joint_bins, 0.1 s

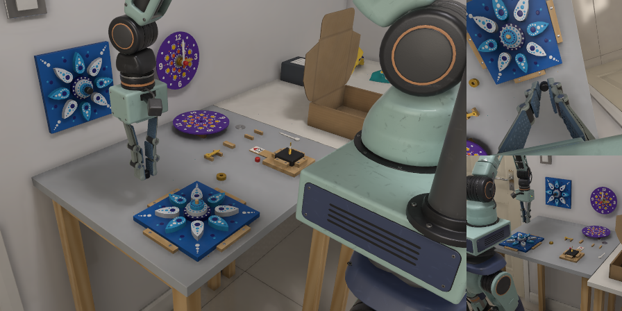R joints -12 44 5 104 -7 32 21, 502 134 100, 1 0 -100, -1 100 0, 17. Torso joints 428. Camera -173 578 562, 60 -64 -48, -72 -70 2

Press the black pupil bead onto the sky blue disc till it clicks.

130 121 127 144 128 119 127 18 128
